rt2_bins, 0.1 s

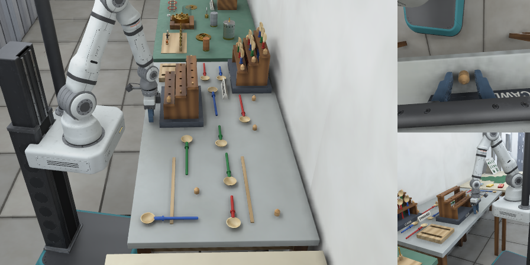R 267 253 864, 0 0 -100, -20 98 0, 38. Base. Camera 722 -1274 1969, -12 79 -60, 99 16 0

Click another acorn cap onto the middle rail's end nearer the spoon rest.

0 128 128 128 128 128 128 255 128 128 128
